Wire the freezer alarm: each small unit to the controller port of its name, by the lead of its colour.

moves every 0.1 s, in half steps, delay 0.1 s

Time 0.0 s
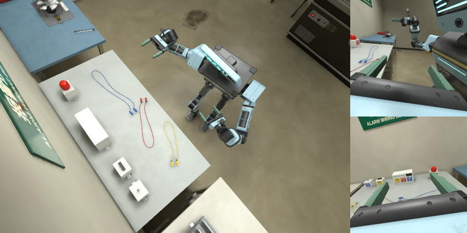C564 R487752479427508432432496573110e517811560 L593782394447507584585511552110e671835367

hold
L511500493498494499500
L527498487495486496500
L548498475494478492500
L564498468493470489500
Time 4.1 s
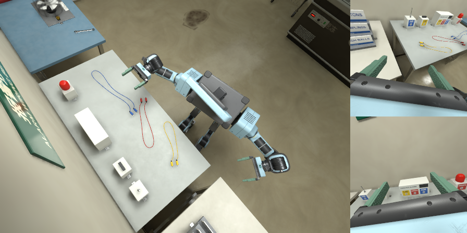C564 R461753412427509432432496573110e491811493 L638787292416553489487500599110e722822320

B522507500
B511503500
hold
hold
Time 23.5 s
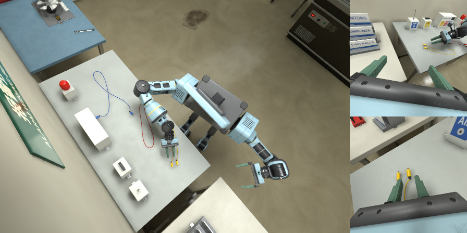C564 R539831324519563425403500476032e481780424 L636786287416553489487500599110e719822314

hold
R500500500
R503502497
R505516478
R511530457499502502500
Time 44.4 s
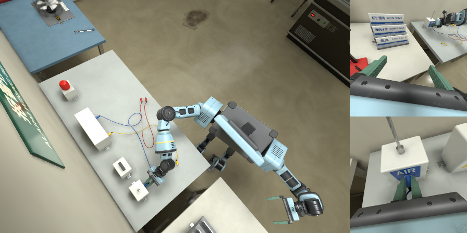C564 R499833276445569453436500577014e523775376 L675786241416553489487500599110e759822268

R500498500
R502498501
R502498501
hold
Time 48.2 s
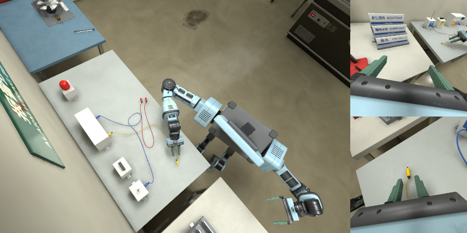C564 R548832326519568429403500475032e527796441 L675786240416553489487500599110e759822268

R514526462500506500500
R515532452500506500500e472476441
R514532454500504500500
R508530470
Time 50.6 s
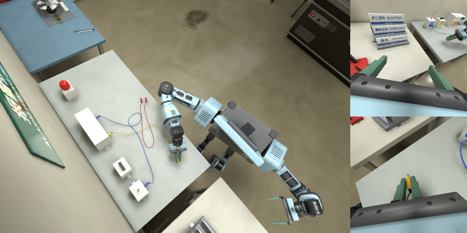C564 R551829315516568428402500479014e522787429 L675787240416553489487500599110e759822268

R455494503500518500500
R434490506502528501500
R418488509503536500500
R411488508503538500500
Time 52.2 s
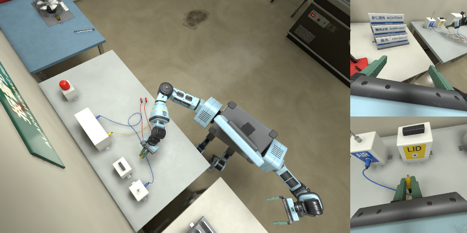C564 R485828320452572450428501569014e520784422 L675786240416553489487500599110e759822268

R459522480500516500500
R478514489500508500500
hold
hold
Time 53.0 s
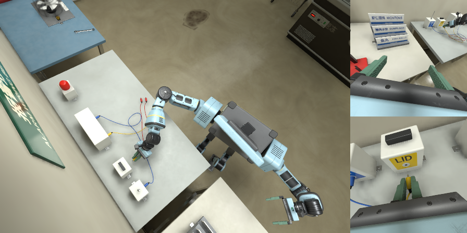C564 R476832315447572455435500576014e519782414 L675786241416553489487500599110e759822268

R482500484
R486500488
R488500490
R488500492
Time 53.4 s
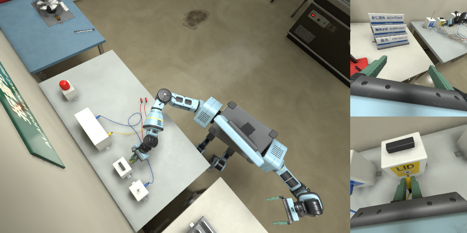C564 R472832312446572456436500577014e518782411 L675786240416553489487500599110e759822268

R488500492
R488500490
R486502488
R483502486
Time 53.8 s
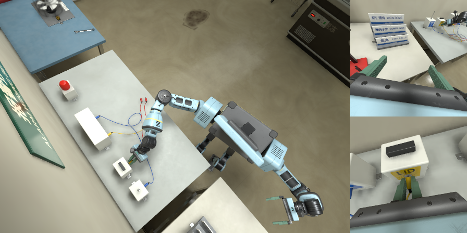C564 R470832311447572456436500577014e518781408 L675786241416553489487500599110e759822268

R482502484
R485502487
R488502490
R494500495
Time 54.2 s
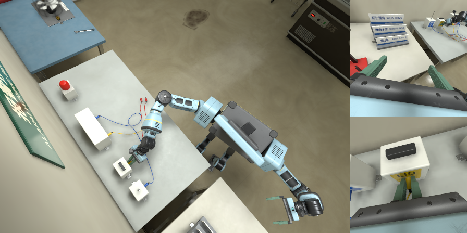C564 R469832310447573457436499577014e518781407 L675786241416553489487500599110e759822268

R502498501
hold
R503498500
hold
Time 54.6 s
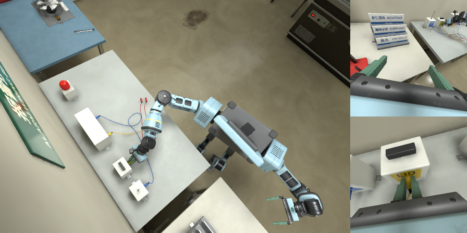C564 R469832310446572456436499577014e518781408 L675786240416553489487500599110e759822268

hold
R503498500500500500518
hold
hold
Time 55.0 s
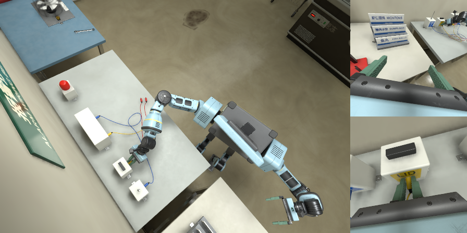C564 R470832310446572456436499577032e518781408 L675786240416553489487500599110e759822268

hold
R500498503
R508482509e501504514
R520464517
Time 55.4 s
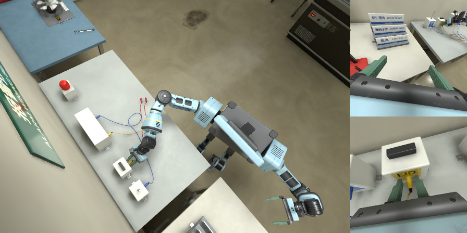C564 R470830311446572456436499577032e518781409 L675787240416553489487500599110e759822268

R536450529497500503500
R547446538493500508500
R552462544491500511500
R552480544491500511500
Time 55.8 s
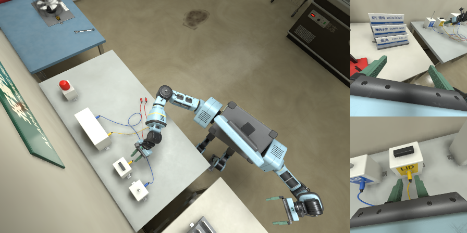C564 R479820318443567453436500577032e520782421 L675786240416553489487500599110e759822268

R544496535492500509500
R533502526495500506500
R517504514497500503500
R506502505
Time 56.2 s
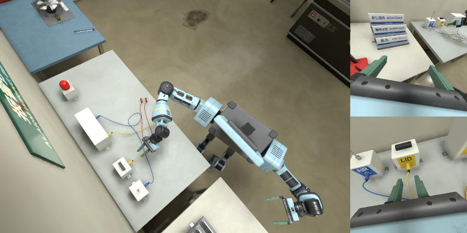C564 R486820324439562450436500577032e522786429 L675786240416553489487500599110e759822268

hold
hold
R498500499
B500499500
B500497499
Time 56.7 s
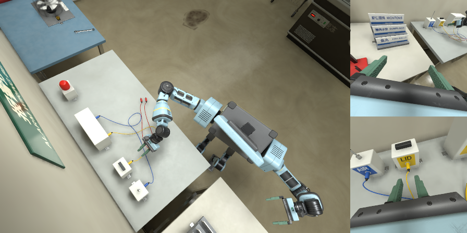C564 R486820324439562450436500577032e522786429 L675787240416553489487500599110e758822268

B499494499
B499492499
B499490498
B498488498
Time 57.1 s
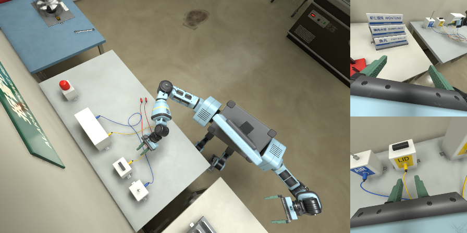C564 R484820327439562451437500577032e520786431 L672786243416553490488500599110e756822270

B498486498
B498484497
B498482496
B497480496
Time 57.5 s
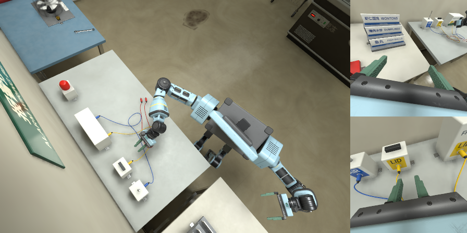C564 R479820333439562451437500578032e516786438 L666787247416553490489500599110e750822274

B497478496
B497476496
B497474496
B497472495
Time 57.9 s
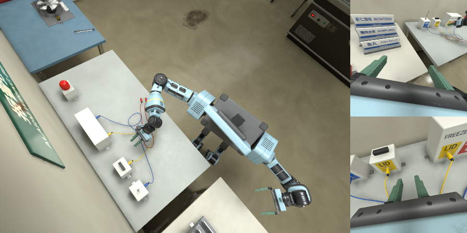C564 R471820343438562452438500579032e509786447 L657787255416553491490500599110e742822280

B496471495
B496469494
B496468494
B496467494
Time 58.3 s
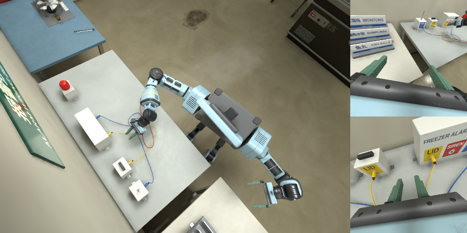C564 R461820356437562453440500580032e501786459 L646786264416553493492500600110e730822288

B495466494
B495464494
B495463493
B495462493
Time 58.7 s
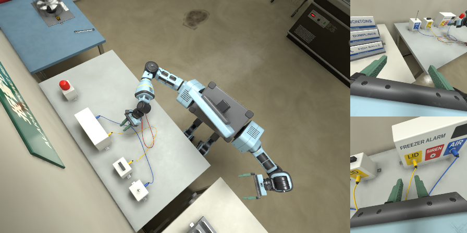C564 R448820373436562454441500581032e492786473 L631786277415553495494500600110e718822298

B495461493
B495461493
B495460493
B495460493
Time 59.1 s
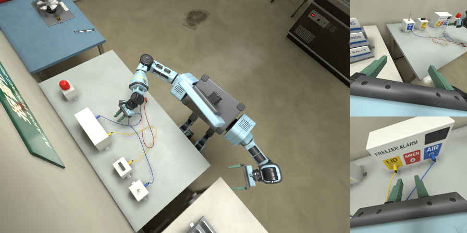C564 R438820387436562455443500582032e482786488 L619787288415553496496500600110e704822309

B495459493
B495459493
B495459493
B494459492
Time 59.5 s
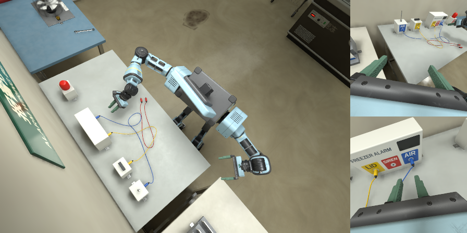C564 R426820404435562457445500583032e472786505 L604786302415553498498500600110e690822321

B494459492
B495459493
B495459493
B495460493
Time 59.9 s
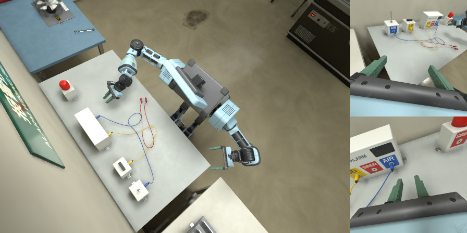C564 R414820422434562458446500584032e462786522 L590786316415553500500500600110e677822333

B495461493
B495462493
B495463493
B495464493
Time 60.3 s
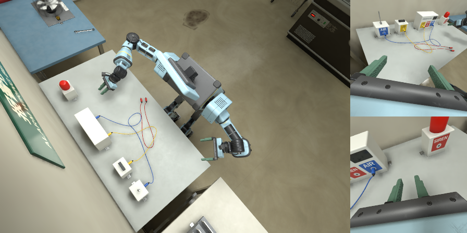C564 R403820439433562460448500586032e454786538 L577786329415553502502500600110e664822344

B495464494
B496465494
B496467494
B496469494
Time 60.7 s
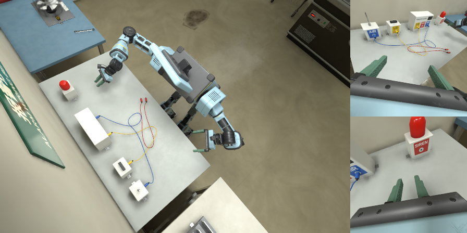C564 R392820457432562461450500587032e446786552 L564786343415553503504500600110e653822355

B496470495
B496471495
R500500500 B496473495
B497475495
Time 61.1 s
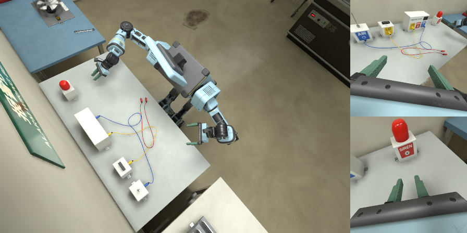C564 R385820470432562462451500587032e440786564 L555786353415553505506500600110e644822364

B497476496
B497478496
B498480497
B498483497
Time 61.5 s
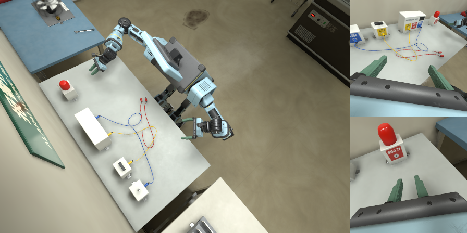C564 R380820478431562463452500588032e435786574 L549786360416553506507500600110e637822371

B498485497
B498487497
B499488498
B499490499
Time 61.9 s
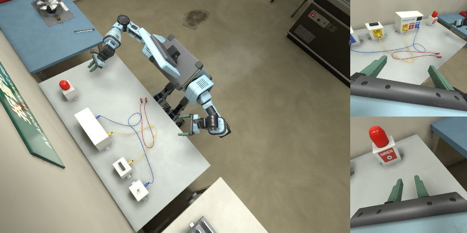C564 R377820485431562463453500588032e433786580 L544786365416553506507500600110e632822375

B499493499
B499496499
hold
hold
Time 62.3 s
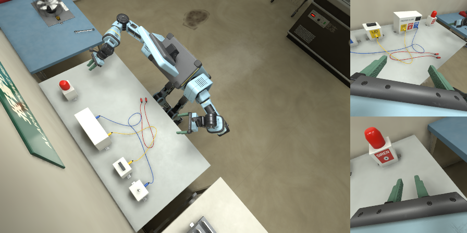C564 R376820487431562463453500588032e432786582 L543786367416553506508500600110e631822377

hold
L483494481486502508500
L464488462468502516500
L449480444453504522500
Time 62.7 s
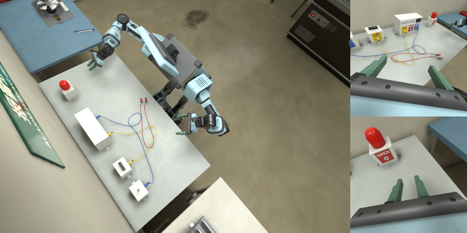C564 R376820487431562463453500588032e432786582 L540785363413549502508511599110e630822377

L444476437442504525500
L444472437436502524500
L445470439435500523500
L448470446434498520500
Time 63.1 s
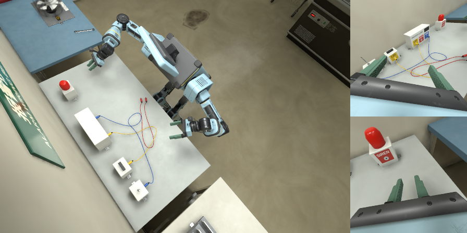C564 R376820487431562464453500588032e432786582 L528780350406530486505554584110e629820375

L451470452432498515500
L452466459431496512500
L453464465431496512500
L456466473432496510500
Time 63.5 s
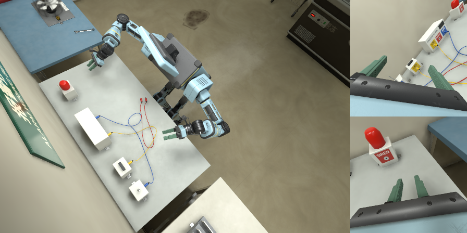C564 R376820487431562464453500588032e432786582 L517773340404510474496588548110e628814373

L457466478434494507500
L464470487442494505500
L472474493451496505500e485482489
L474476497457496503500e461532480
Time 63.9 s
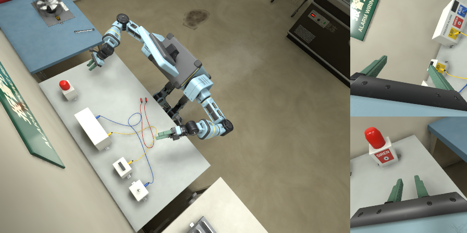C564 R376820487431562463453500588032e432786582 L510766337405494469491599506110e628805371

L469474499451494502500e449550476
L464468503441492504500e442544477
L460464510434490504500e443536480
L462464515434488504460
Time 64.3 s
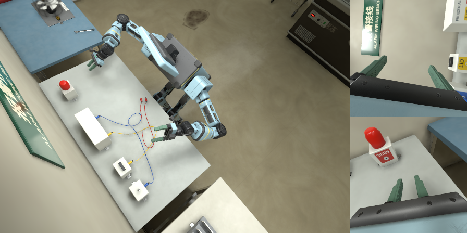C564 R376820487431562463453500588032e432786582 L502760337407479469490593464110e616814367

L463468521435488502460
L465468526435490502460
L465468533434490504460
L465470538434488504460
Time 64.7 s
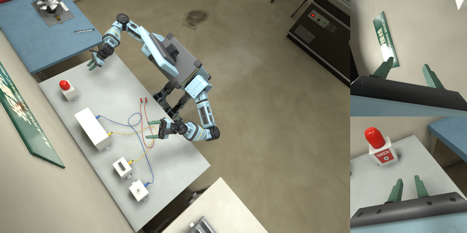C564 R376820487431562464453500588032e432786582 L495753343410463476493564424063e606818364

L464474544434488504469
L467476548433488506500
L468480553434488507500
L471484557434488507500
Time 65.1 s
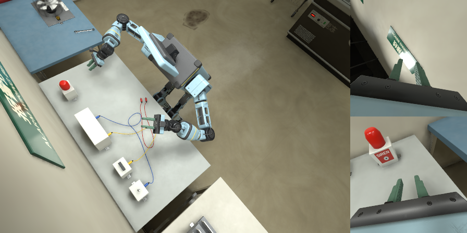C564 R376820487431562464453500588032e432786582 L486747354414450492501514401032e598819362

L470488561433490509500
L471490564435490510500
L473496570435490510500
L474500570434490511500
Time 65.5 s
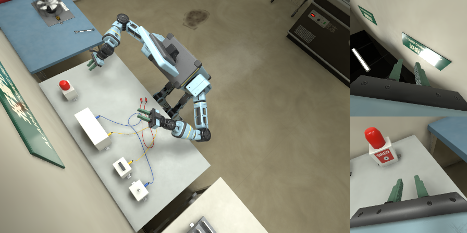C564 R376820487431562464453500588032e432786582 L481746367417445509509471405032e591819361

L476504571435492514500
L478510572435492514500
L479516575434494516500
L480520576436494517500
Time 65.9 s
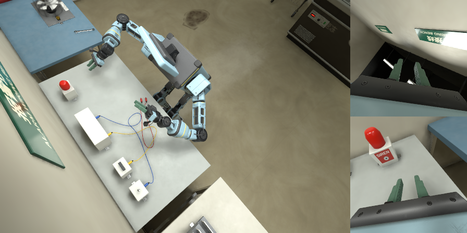C564 R376820487431562464453500588032e432786582 L476747382422446531520431430032e584818360

L483526575436496517500
L486532575435498519500
L490538572435500521500
L491544570437502522500
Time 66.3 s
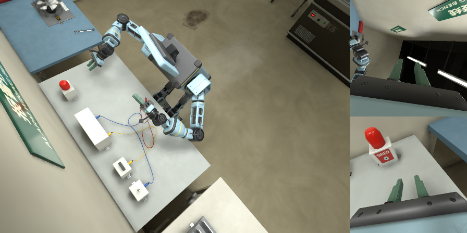C564 R376820487431562464453500588032e432786582 L473754398428456554533410470032e578818361

L493550567437502522500
L494554563437504522500
L499560559437508522500
L501564556436510524500
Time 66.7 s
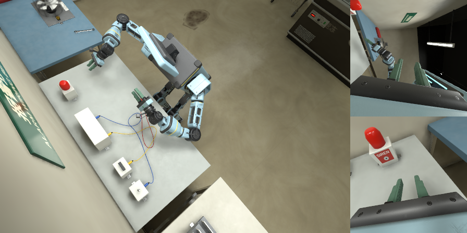C564 R376820487431562464453500588032e432786582 L471766412436474572548413511032e573818361

L502570549438512525500
L505574544439514523500
L509578537439518523500
L513580530439520523500
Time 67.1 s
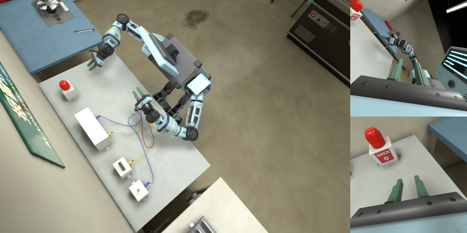C564 R376820487431562463453500588032e432786582 L473781422447500585565436541032e568818362

L516584520442522522500
L518586512442526522500
L521588503441530520500
L524586495442532518500
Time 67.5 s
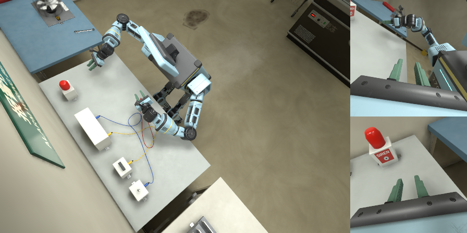C564 R376820487431562463453500588032e432786582 L477802425462535586584472548032e565817362

L527588485445534517500
L531588478446536515500
L526592487453532510500
L517590503464526507500
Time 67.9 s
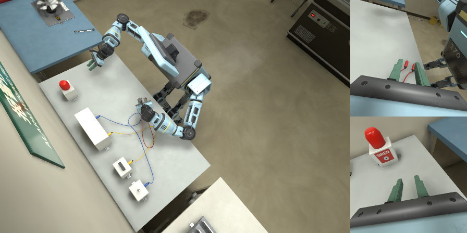C564 R376820486431562463453500588032e432786582 L482819422476559577594495533032e564817363

L506578517477518503500
L501554523488508500500e490512506
L496528519497502501500e496504503
L498510508
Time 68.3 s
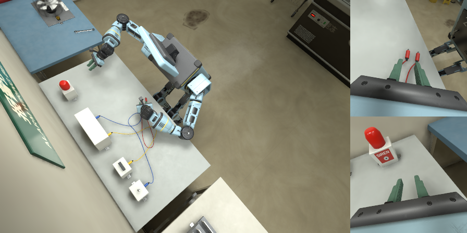C564 R376820487431562463453500588032e432786582 L483831425481567572597500526032e562820364

L500502500500500500500
hold
hold
Le503486495
Le506468490
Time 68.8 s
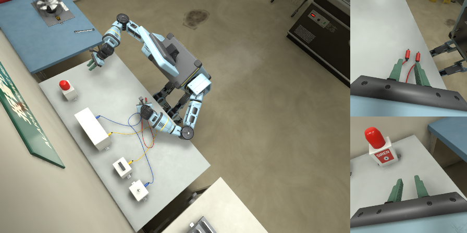C564 R376820487431562463453500588032e432786582 L483832425481567572597500526032e563818363

Le506458490
Le508454490
L500500500e508452490
Le507456492
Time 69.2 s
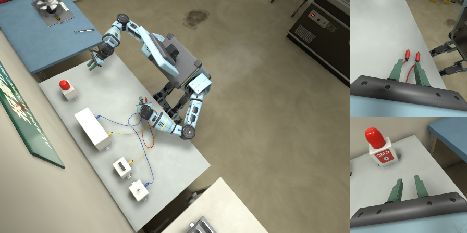C564 R376820487431562463453500588032e432786582 L482832425481567572597500526032e564809361

hold
hold
hold
hold
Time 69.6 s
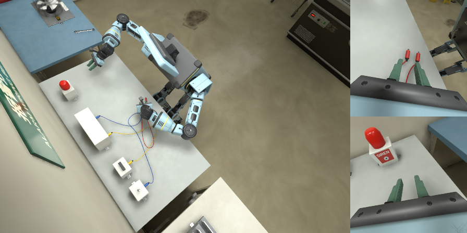C564 R376820487431562463453500588032e432786582 L482832425481567572597500526032e565806361

L492510523
L483520543500498500500
L481526551
L485526547500498500500
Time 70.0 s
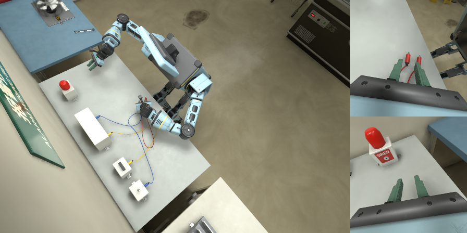C564 R376820487431562463453500588032e432786582 L480835433480567572596500527032e560808362

L491526532
L497526514
L498520503
L500514500
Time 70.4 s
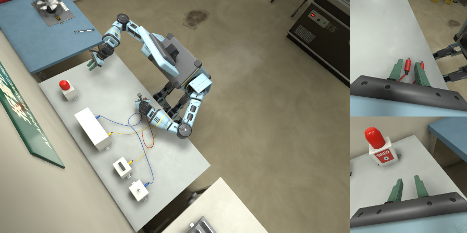C564 R376820486431562463453500588032e432786582 L478840437480567572596500527032e558810363

L500506500
hold
hold
L500500500500500500468
hold
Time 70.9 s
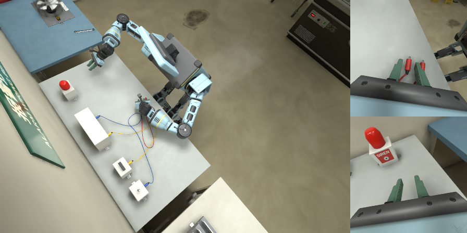C564 R376820487431562463453500588032e432786582 L478841437480567571596500527032e558811363

hold
hold
hold
hold
L500484500
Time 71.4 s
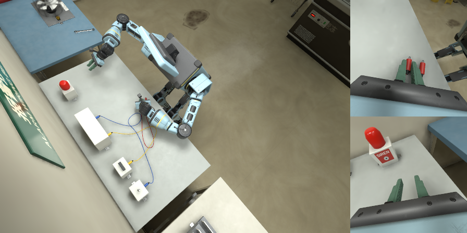C564 R376820487431562463453500588032e432786582 L478841437480567571596500527013e558811363

L500460500
L500442500e497464496
L500436500
L500448500
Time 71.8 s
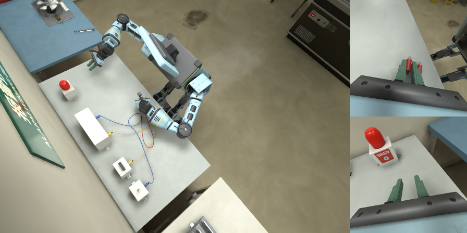C564 R376820487431562463453500588032e432786582 L478832437480567571596500527013e557805363

L500476500500500500500
hold
hold
L490498492500490500500
